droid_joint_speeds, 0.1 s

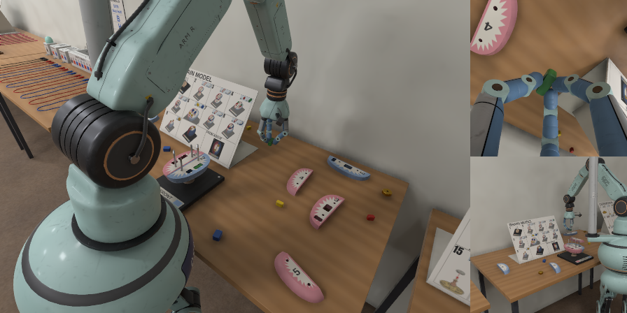R joints -43 36 101 -6 39 -97, 369 352 145, 1 0 -100, -82 58 -1, 11, tips 0 -16 147, 8 8 144, -9 8 144. Torso joints 311. Base. Camera 126 -363 598, 14 80 -58, 99 -14 4

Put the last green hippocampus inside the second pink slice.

[-0.48, -0.46, 0.59, -0.07, -0.11, 0.85, 1.00, 0.000, 0.000, 0.000, 0.000, 0.000, 0.000, 0.000, 0.000, 0.000, 0.000, 0.000, 0.000, 0.00]
